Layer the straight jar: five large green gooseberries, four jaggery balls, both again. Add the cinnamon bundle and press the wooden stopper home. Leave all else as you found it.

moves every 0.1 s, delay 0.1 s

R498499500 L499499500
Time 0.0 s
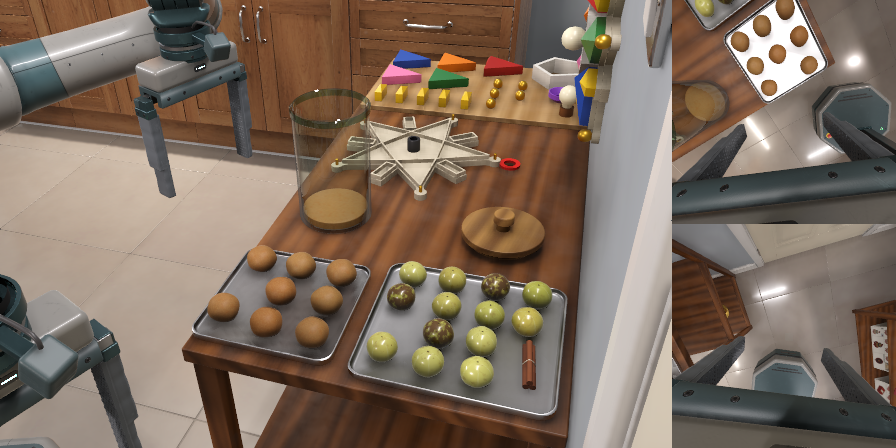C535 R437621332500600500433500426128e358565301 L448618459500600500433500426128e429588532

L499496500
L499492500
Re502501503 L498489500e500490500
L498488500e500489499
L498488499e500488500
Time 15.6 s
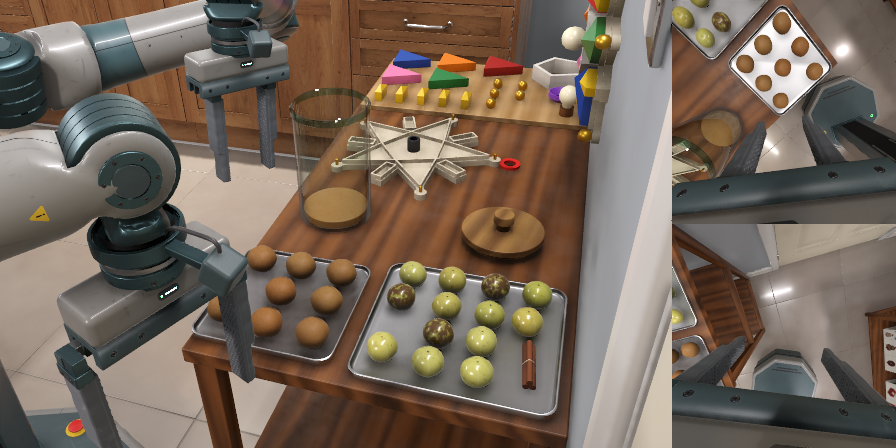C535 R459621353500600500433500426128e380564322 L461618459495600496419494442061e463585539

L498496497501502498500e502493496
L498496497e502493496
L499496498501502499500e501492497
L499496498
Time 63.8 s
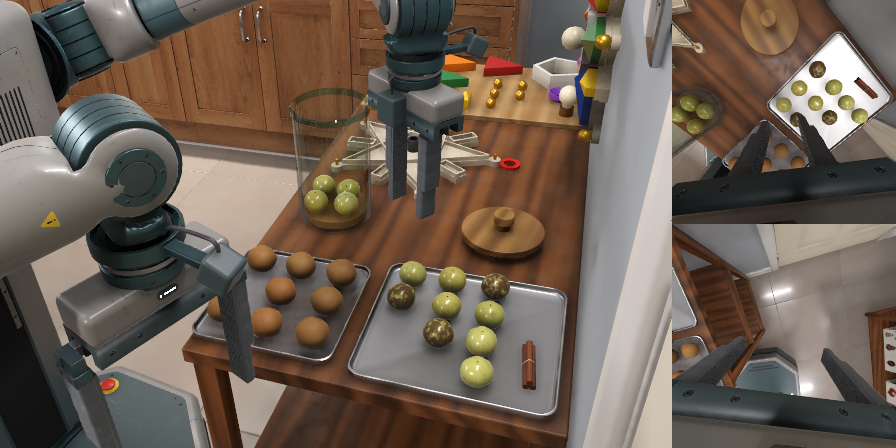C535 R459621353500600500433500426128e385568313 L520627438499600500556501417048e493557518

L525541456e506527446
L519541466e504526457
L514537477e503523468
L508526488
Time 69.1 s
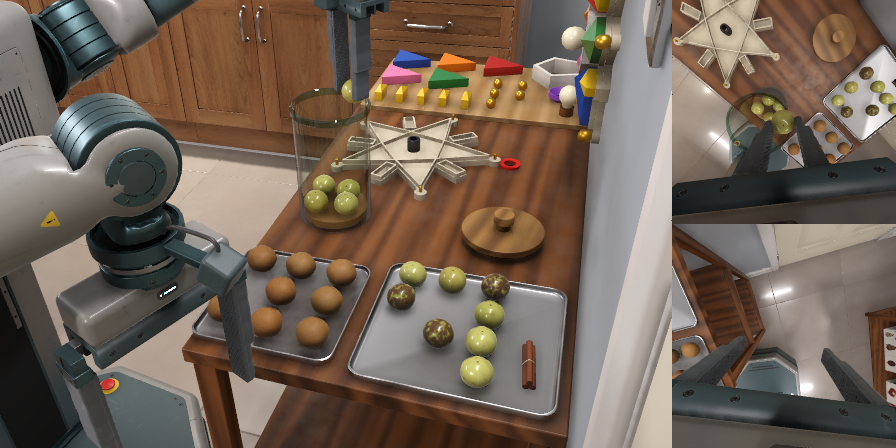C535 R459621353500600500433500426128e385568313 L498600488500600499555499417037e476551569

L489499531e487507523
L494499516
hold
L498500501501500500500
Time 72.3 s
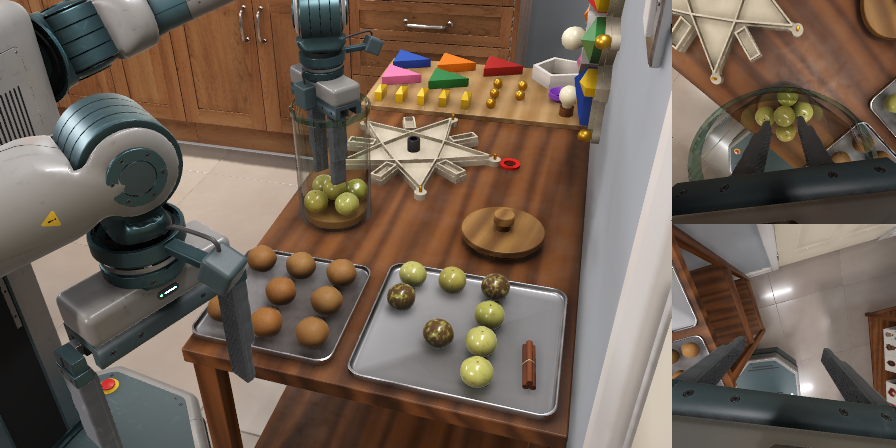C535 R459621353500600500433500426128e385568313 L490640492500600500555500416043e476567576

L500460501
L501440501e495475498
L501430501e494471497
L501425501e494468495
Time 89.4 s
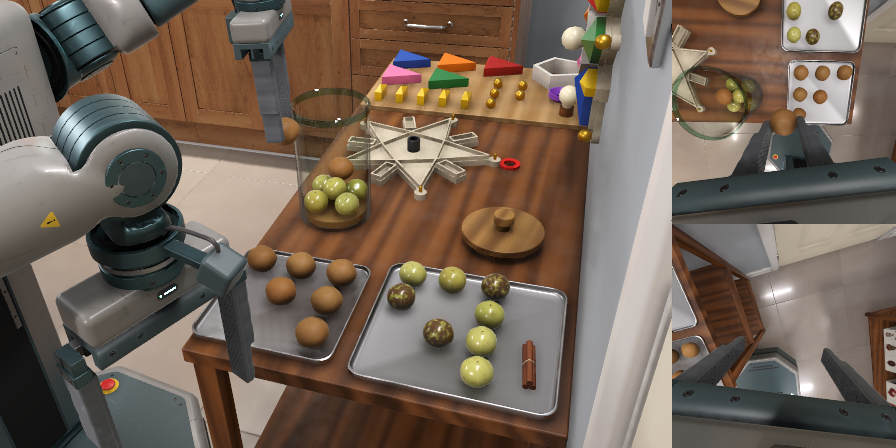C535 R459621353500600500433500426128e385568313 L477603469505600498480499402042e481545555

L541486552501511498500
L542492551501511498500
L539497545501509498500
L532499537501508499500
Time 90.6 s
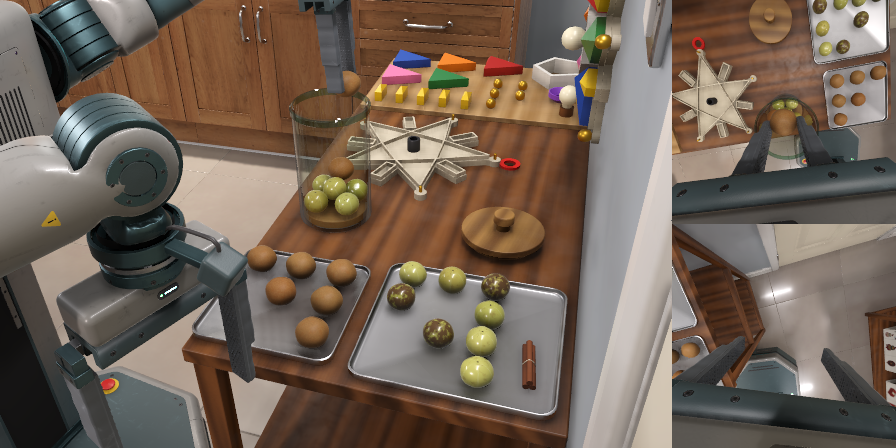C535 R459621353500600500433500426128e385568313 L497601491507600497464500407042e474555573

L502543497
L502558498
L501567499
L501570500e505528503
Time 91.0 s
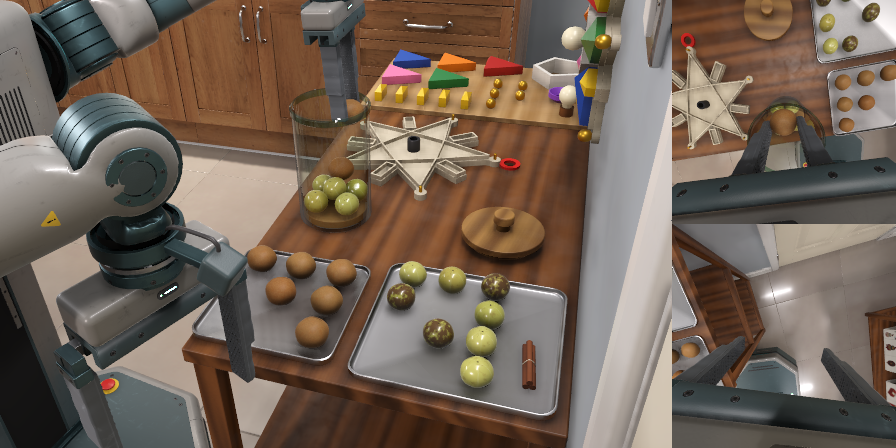C535 R459621353500600500433500426128e385568313 L498617490507600498465500407042e476562574

L500565500e504525503
L500554499
L500539499
L500523499
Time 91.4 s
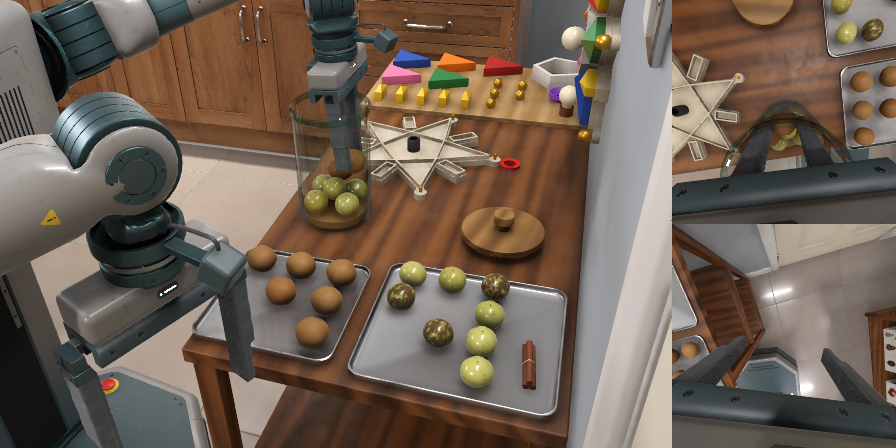C535 R459621353500600500433500426128e385568313 L498636490507600498464500407042e477569575

L500511500500500499505
hold
hold
L499499500
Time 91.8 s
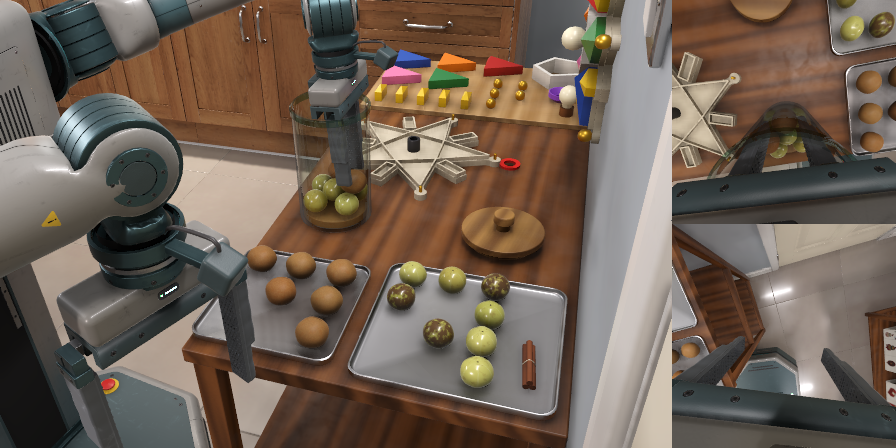C535 R459621353500600500433500426128e385568313 L498639490508600498464501407047e477571575

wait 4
L498498499
hold
hold
hold
L498480500499500501500
L497461500
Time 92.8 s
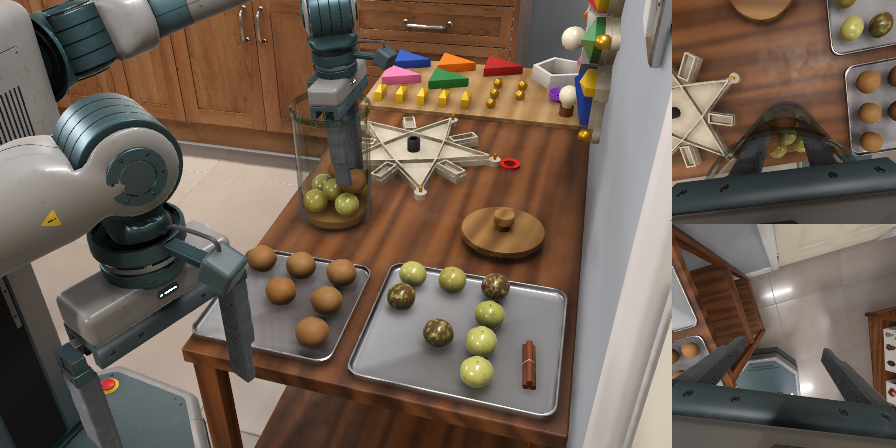C535 R459621353500600500433500426128e385568313 L498639490508600498464501407047e477570575

L497442501
L496432501e497472494
L496427501e497469493
L495427499501501501500e498467490
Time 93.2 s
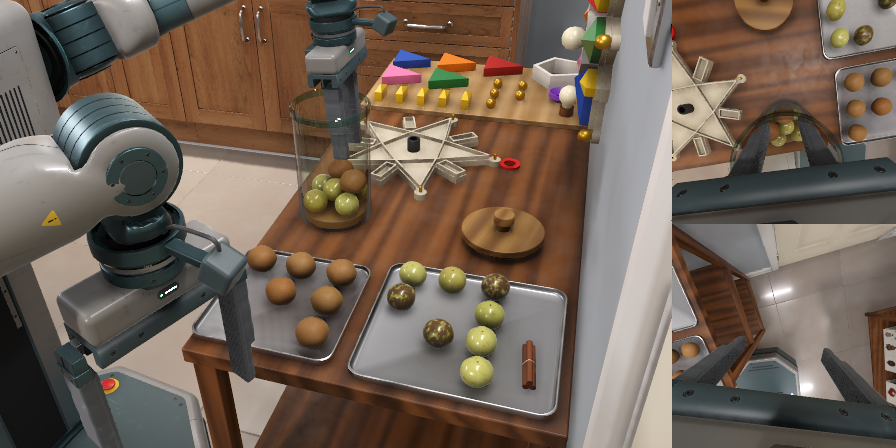C535 R459621353500600500433500426128e385568313 L498622490507600497465499406047e476563575

L489437487501507501500
L482451472502513501500
L474470457502519501500
L469486448502521501500
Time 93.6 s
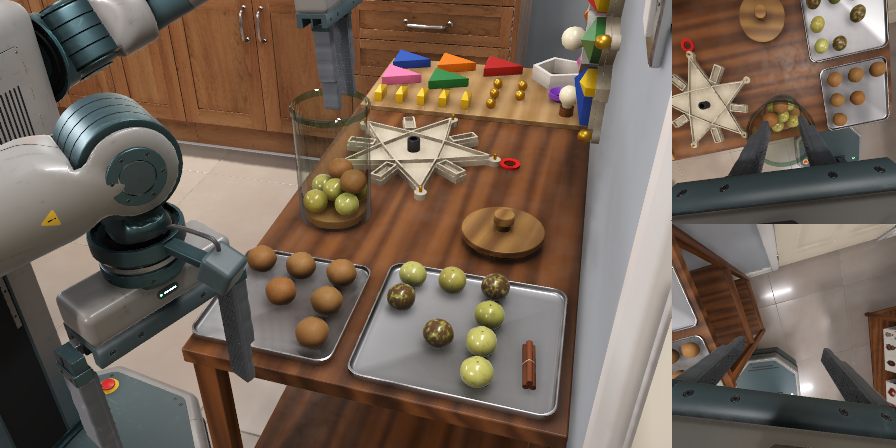C535 R459621353500600500433500426128e385568313 L494602486506600497457500410047e478553567

L467503444502522501500e521484450
L468516444501522501504e521490449
L472528448501522501500
L476537451501522502500
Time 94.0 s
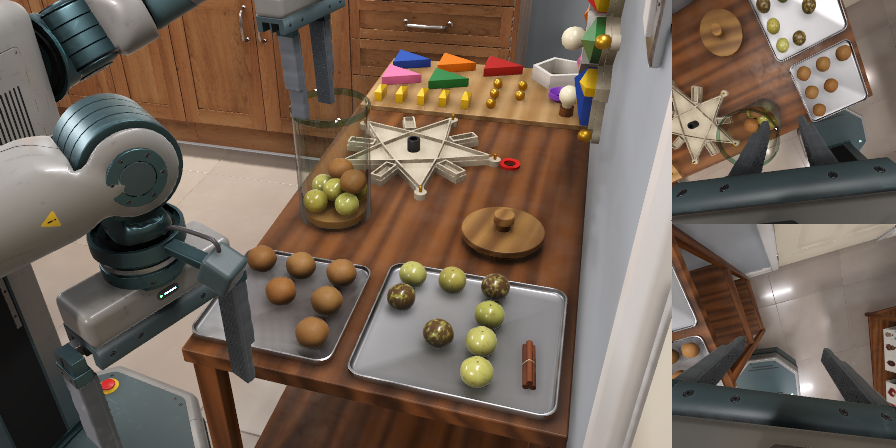C535 R459621353500600500433500426128e385568313 L484603468504600498436502423051e484548551

L479544455501522502500
L482548457500521502500
L483550458500521501500
L484551459500522501500e517526454
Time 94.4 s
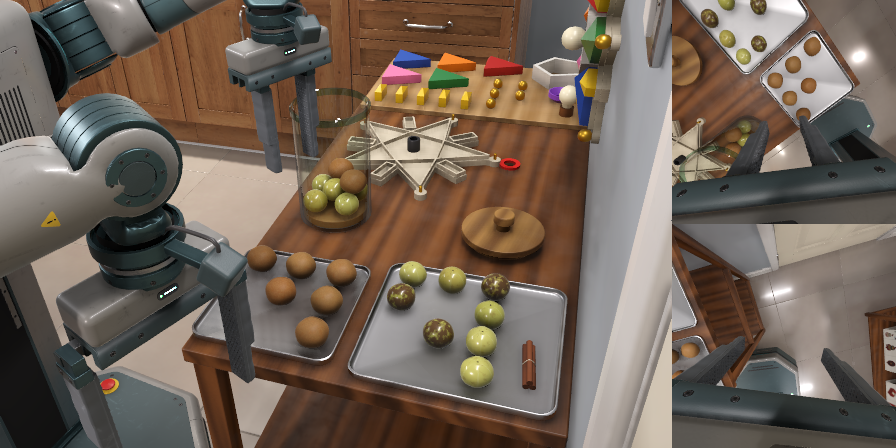C535 R459621353500600500433500426128e385568313 L477617453502600499420501441051e490554535

L484551461500522501500e515527455
L486551465500521501500e512527458
L489547474500518501500
L492541483500515501500
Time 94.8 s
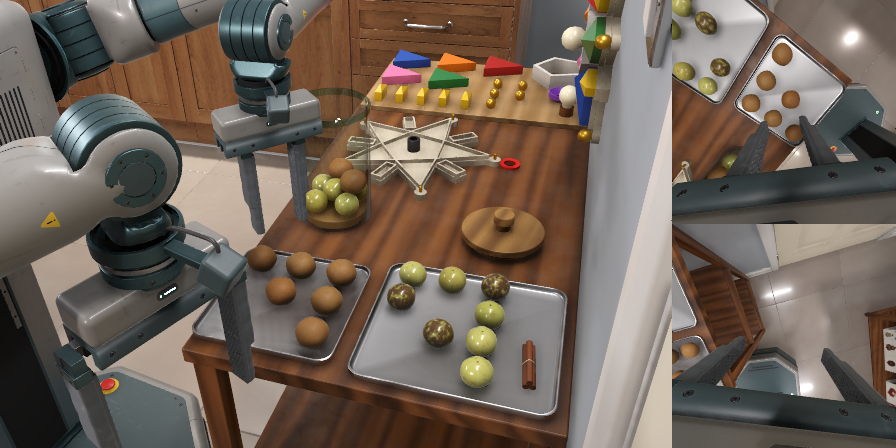C535 R459621353500600500433500426128e385568313 L473634441501600500408501462051e494562521

L496527491499510501500
hold
hold
hold
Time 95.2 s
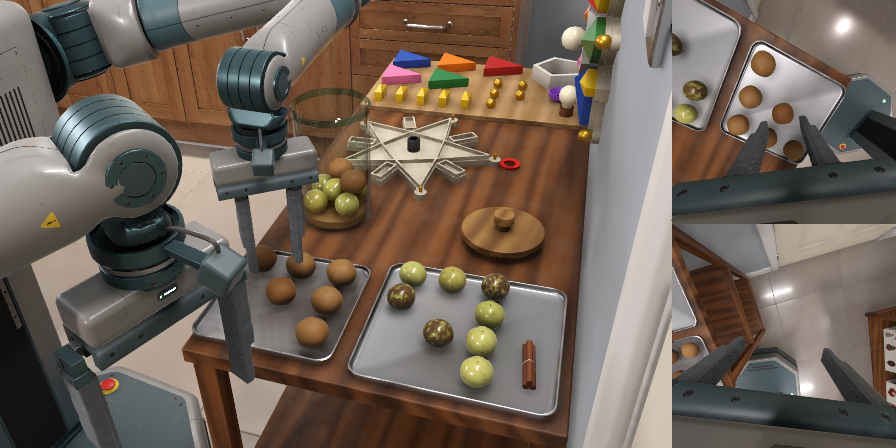C535 R459621353500600500433500426128e385568313 L471643437499600500404499472051e495567519

hold
L500513501
L500525501500500499500
L500533501
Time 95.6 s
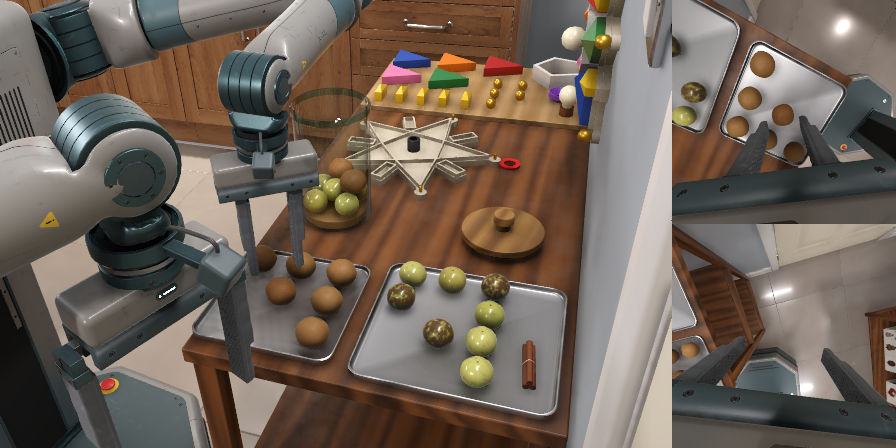C535 R459621353500600500433500426128e385568313 L471646437500600500404500472051e496569519

L500531501
L500521501
hold
hold
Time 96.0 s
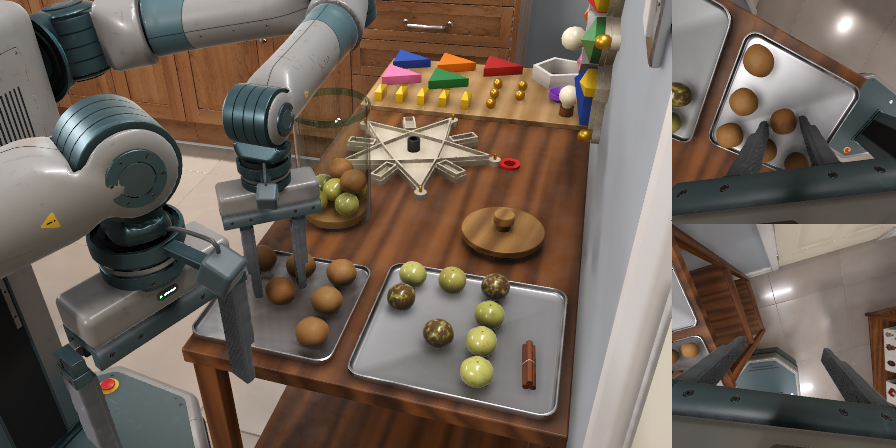C535 R459621353500600500433500426128e385568313 L472654437500600500404500472051e496574518

L499500501500500500497
L499499501500500500496
L499499501500500500497
hold
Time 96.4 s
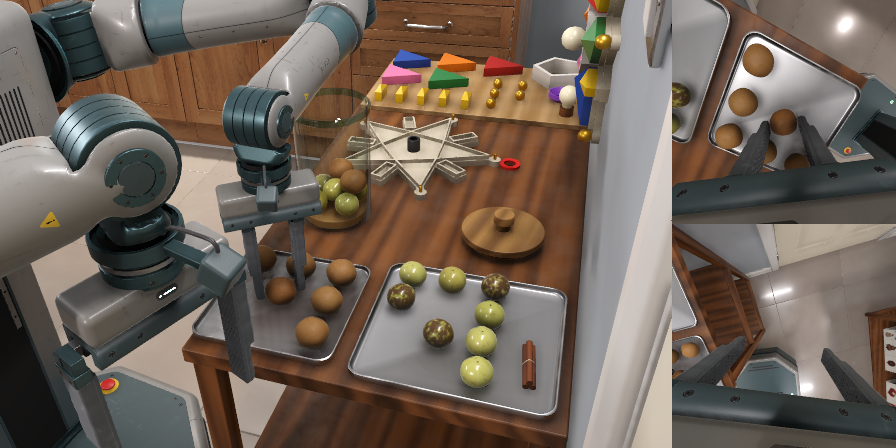C535 R459621353500600500433500426128e385568313 L472655438500600500404500472045e496574518

L499499501500500500497
hold
L499499500500500500497
hold
L499497500
L499483501
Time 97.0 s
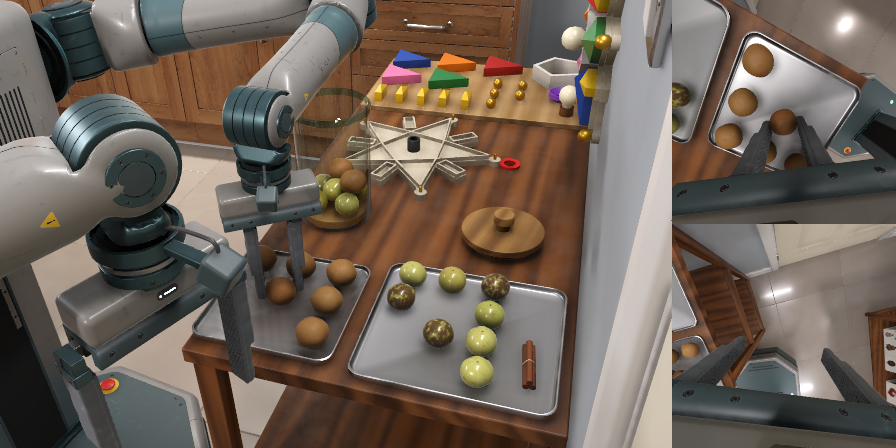C535 R459621353500600500433500426128e385568313 L471655437500600500404500472043e496574518

L500466502e497479503
L502449506499504500500e495470511
L503440513499509500500e493467519
L506438524499513500500e491469532
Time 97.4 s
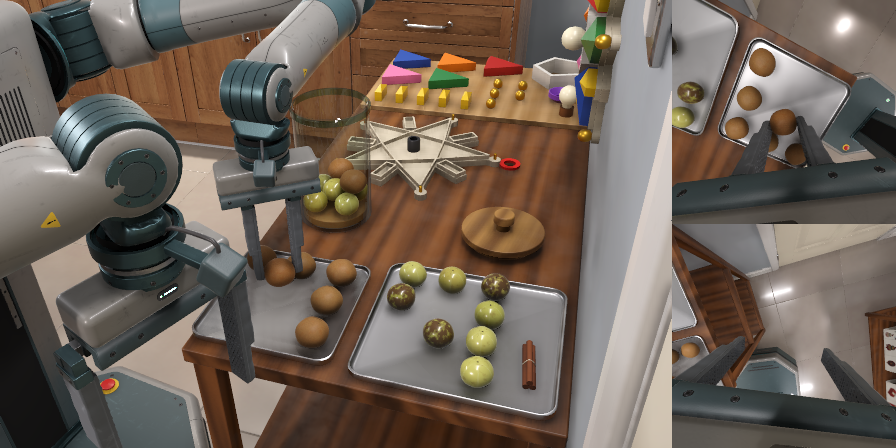C535 R459621353500600500433500426128e385568313 L472642439500600499403500476043e495566521

L509440534499516500500
L512442540498516500500
L513444544498516501500
L514445545498516500500
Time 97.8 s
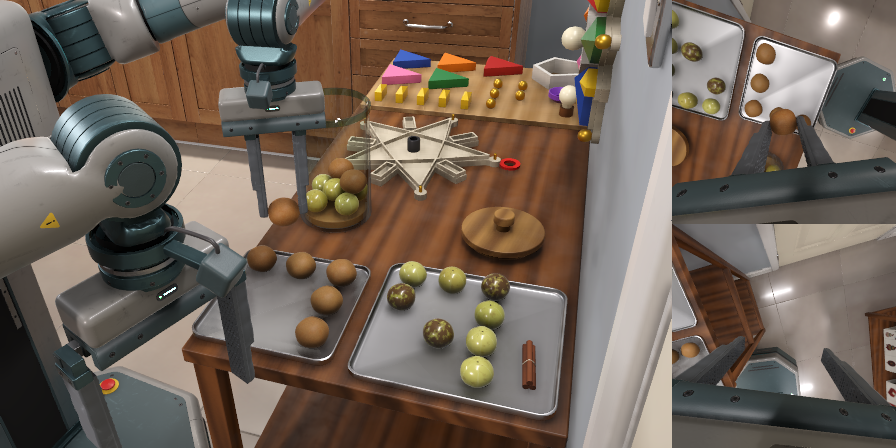C535 R459621353500600500433500426128e385568313 L476623450500600497400499493043e491558536

L514446546499516500500
L515450549499516500500
L516456553499516500500e480496548
L518466557499516500500e479503551
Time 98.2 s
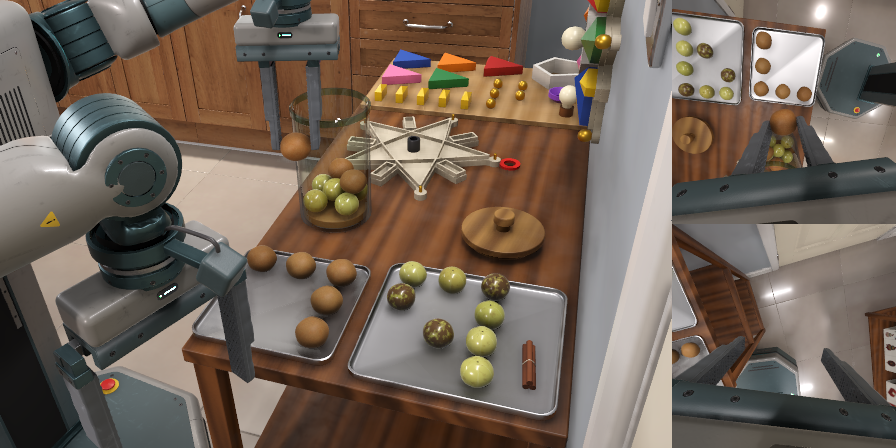C535 R459621353500600500433500426128e385568313 L481606465499600495401499511043e486556552

L519476560499516499500e478509551
L517487556499514499500e480514545
L515494547499511499500e483515537
L509498531499507500500e489512523
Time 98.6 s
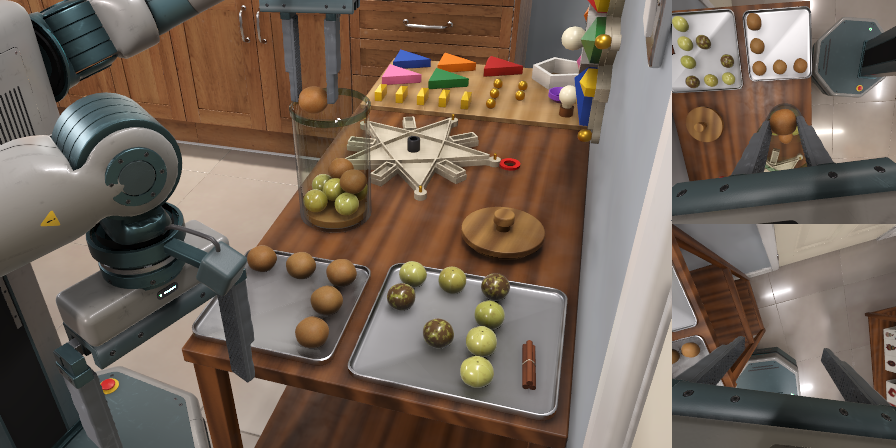C535 R459621353500600500433500426128e385568313 L488600483498600493404500527043e479559568

L504499516500504500500e495507511
Le499501502
hold
hold
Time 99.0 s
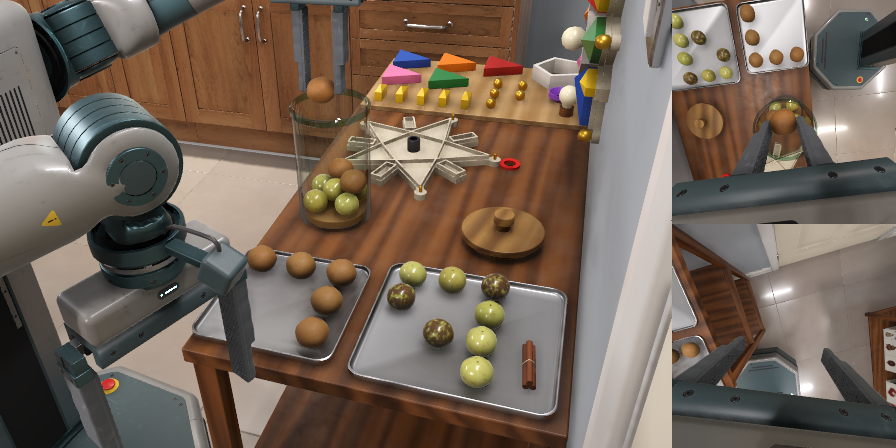C535 R459621353500600500433500426128e385568313 L489600487498600493405500531043e478561571

L499499500
L500507499
L500522498501498500500
L501540497501497500500
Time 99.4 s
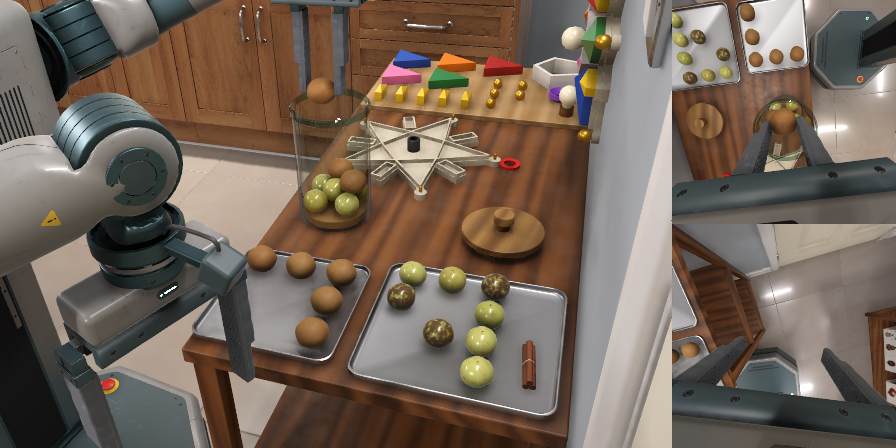C535 R459621353500600500433500426128e385568313 L489603487498600493405500530043e478562571

L500554497500496500500
L500561498
L498564499500497500500e501526506
L498559499
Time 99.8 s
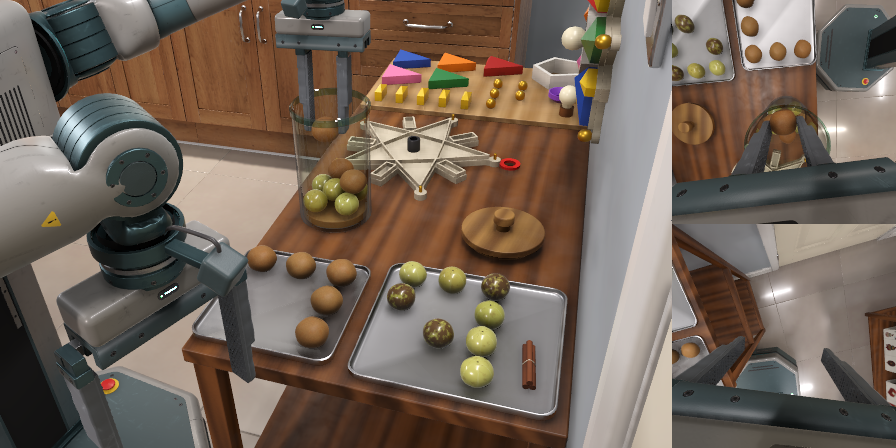C535 R459621353500600500433500426128e385568313 L490622486498600494404500527043e479570573

L498549499
L498535499
L498521500
L499510500499500499505
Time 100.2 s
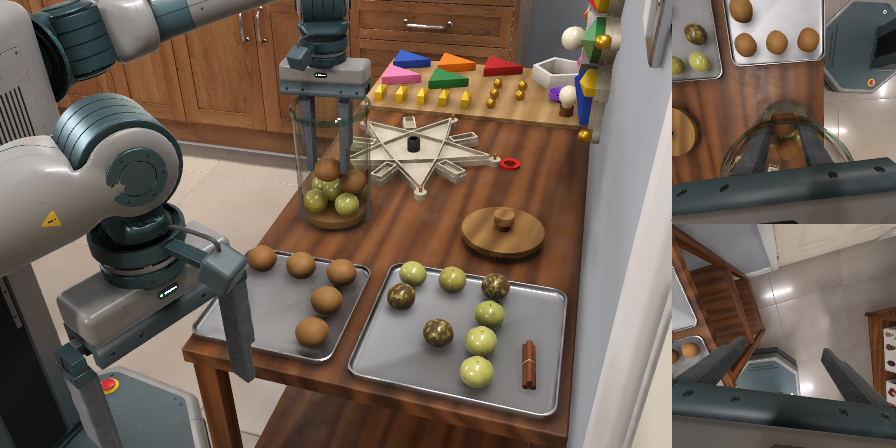C535 R459621353500600500433500426128e385568313 L490635486498600494403500526043e479575574

L499503500
hold
L499499500500500500500
hold
hold
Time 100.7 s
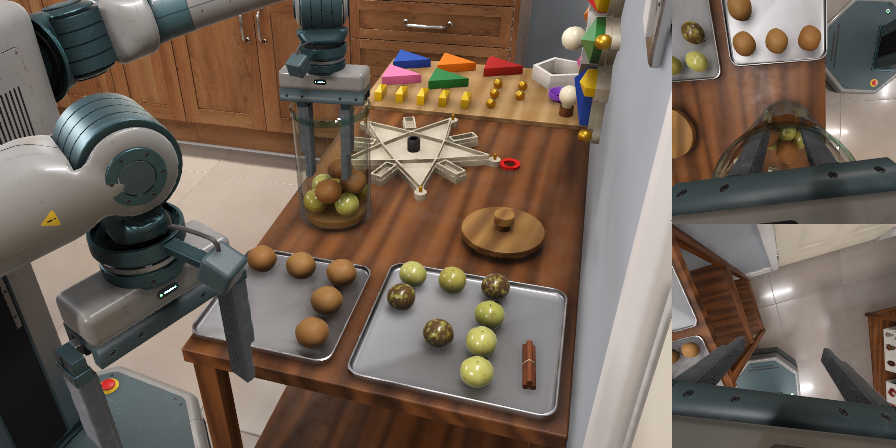C535 R459621353500600500433500426128e385568313 L490636486499600493403500526048e479576574

L499482500
L499464501
L500446502500500500500
L499438503e499474495
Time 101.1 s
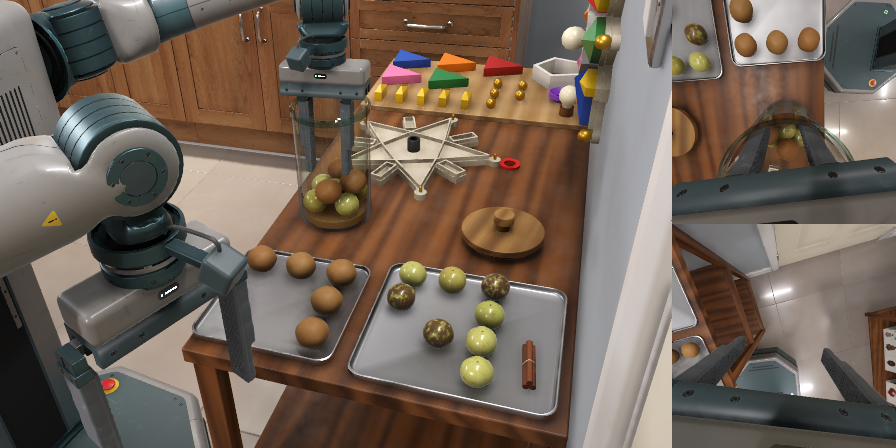C535 R459621353500600500433500426128e385568313 L490630486498600493403500525048e478573574

L499433503e499470493
L500434500500501500500
L500443483501508500500
L501459463501515499500
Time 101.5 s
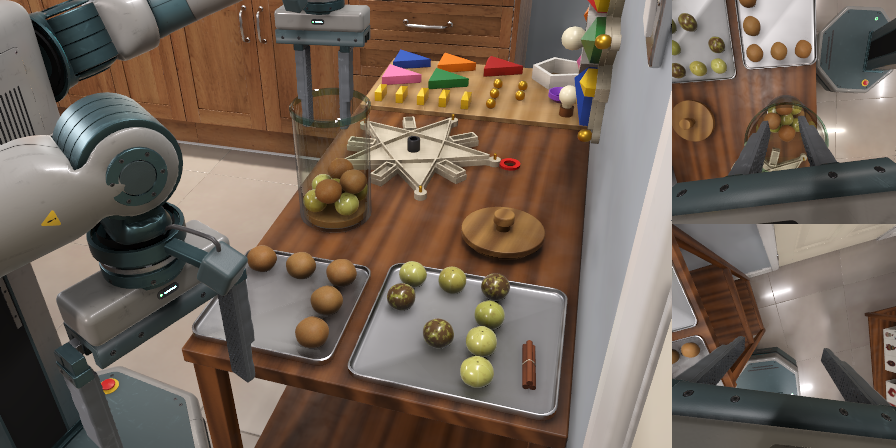C535 R459621353500600500433500426128e385568313 L490609487498600493403500526048e478563571

L501482446502521499500
L501503437502524498500
L500522437501525498500e526499440
L499534440501525498504
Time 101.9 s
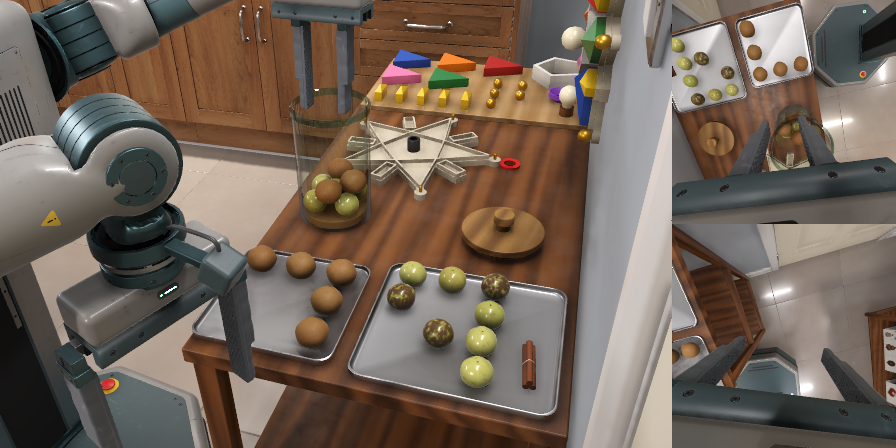C535 R459621353500600500433500426128e385568313 L491604470498600496412500547048e487559552

L498542444501525498500
L498547446501525499500
L498549447501525499500
L498550447500525499500
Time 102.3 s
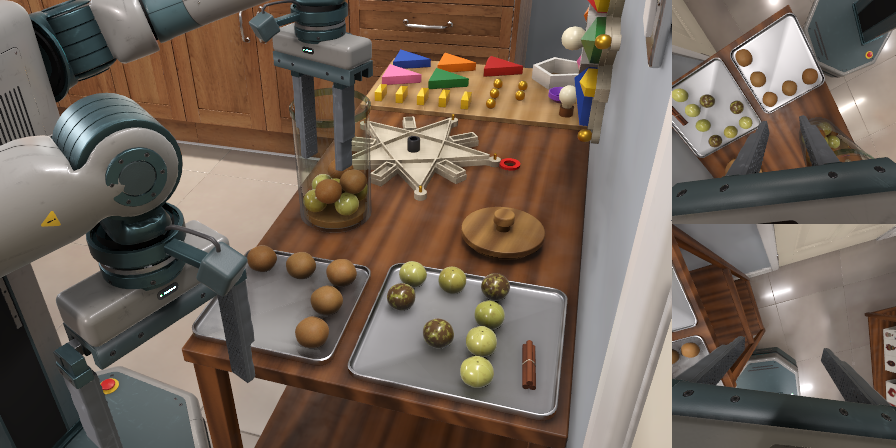C535 R459621353500600500433500426128e385568313 L490617452498600498428500570052e493564535

L499550450500525499500
L498551454500524499500e509526452
L499548464501522499500
L499543475500518499500
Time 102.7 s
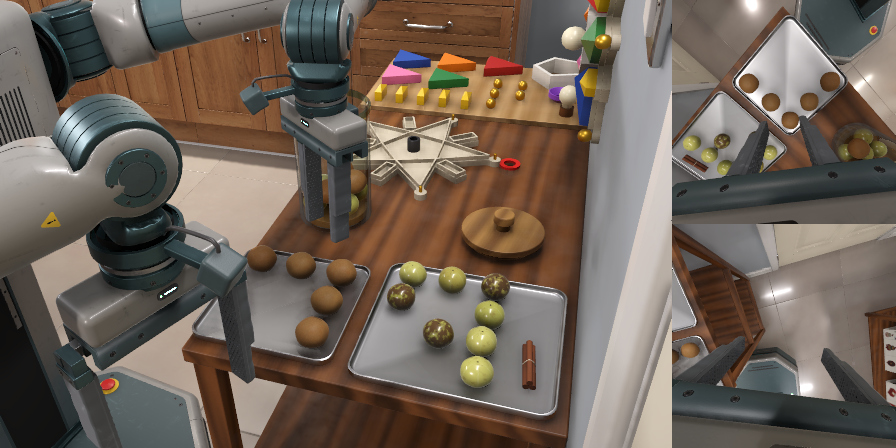C535 R459621353500600500433500426128e385568313 L490634436498600500450499587052e496572519

L499528487500512499500
L499515495
hold
hold
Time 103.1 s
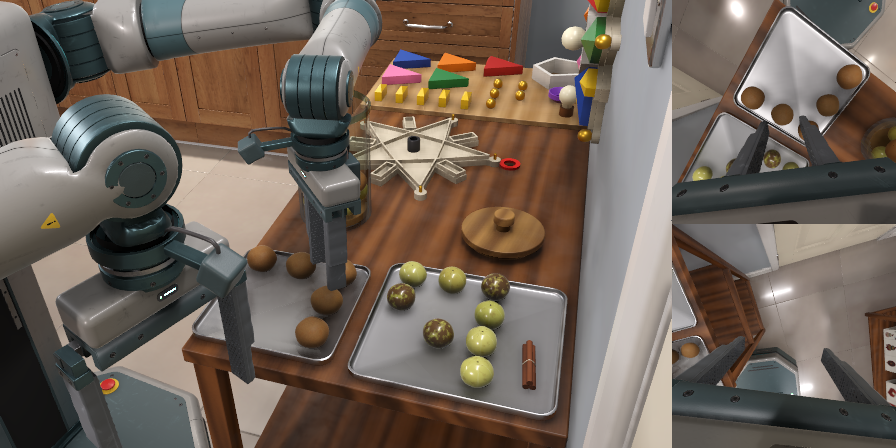C535 R459621353500600500433500426128e385568313 L489643431499600501462499593052e497576515

hold
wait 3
L499499502
hold
hold
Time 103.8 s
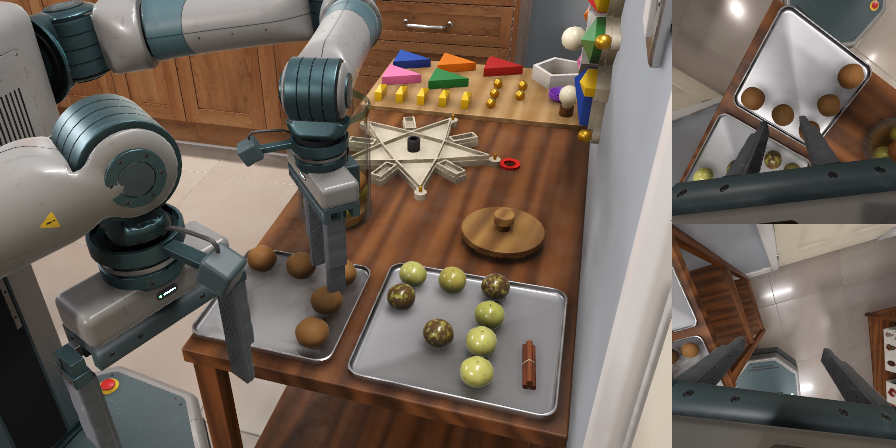C535 R459621353500600500433500426128e385568313 L489643431499600500462499593052e497577516

hold
hold
L500512500
L500525499499500499500
L500533499
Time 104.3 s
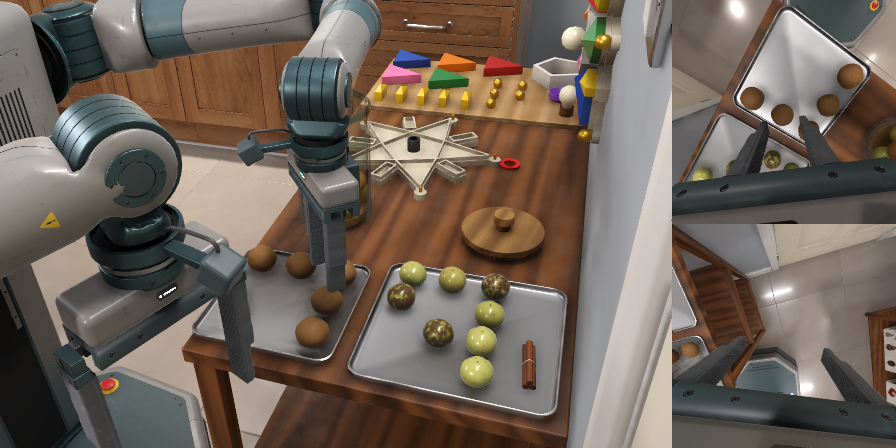C535 R459621353500600500433500426128e385568313 L489645431499600500462499593052e497578516

L501530500
L500520501
hold
L499503500
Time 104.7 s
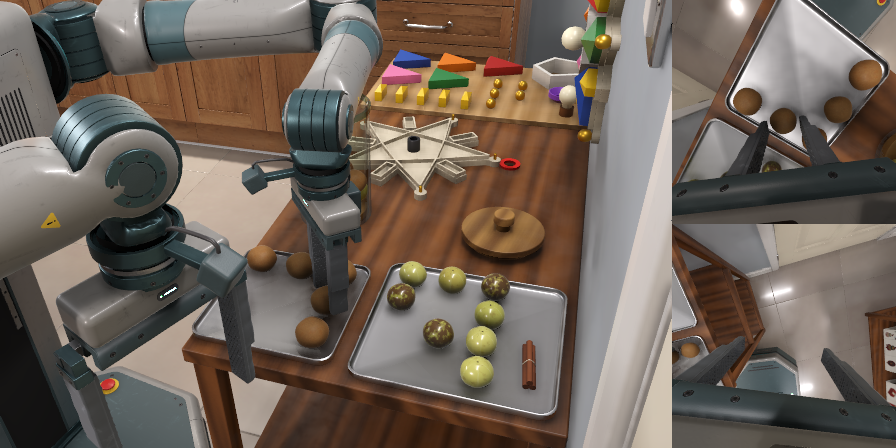C535 R459621353500600500433500426128e385568313 L490654431500600500462500593052e497583516

L499500500500500500497
L500499500500500500496
L500499501500500500497
hold
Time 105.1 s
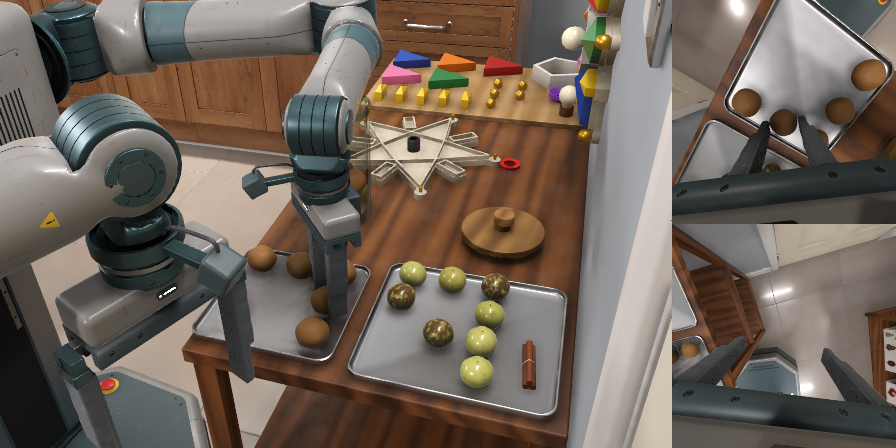C535 R459621353500600500433500426128e385568313 L490655431500600500462500593046e497583515

L499499501500500500497
hold
L499499500500500500497
hold
L499497501
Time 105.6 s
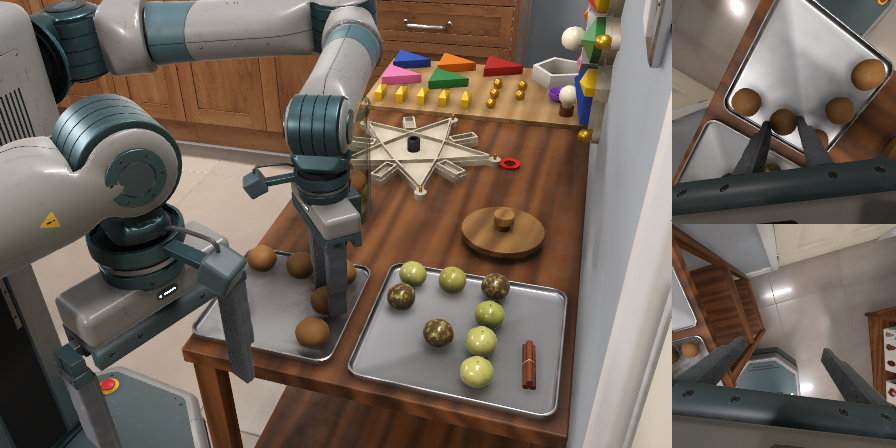C535 R459621353500600500433500426128e385568313 L490655431500600500462500593042e497583515

L499483501
L499467502
L499450507500504500500e498471505
L499441514500509501500
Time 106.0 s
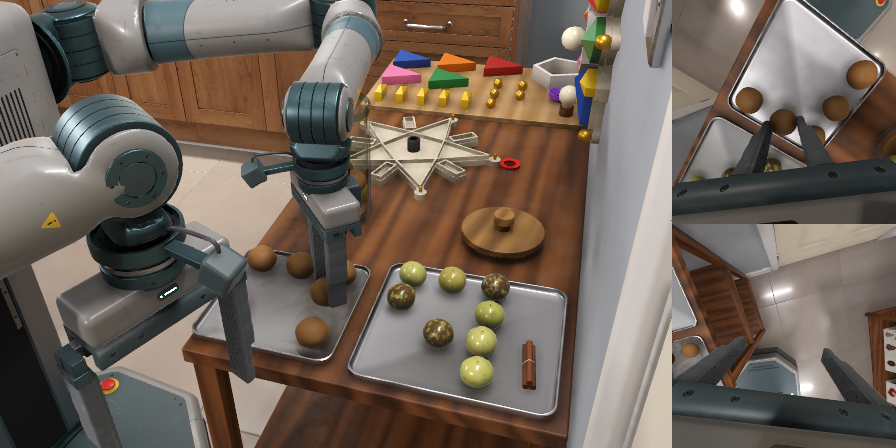C535 R459621353500600500433500426128e385568313 L490647431500600500463500593042e497579516

L499439526501513501500
L499442536501514502500
L499445544501515502500
L499447548500515502500
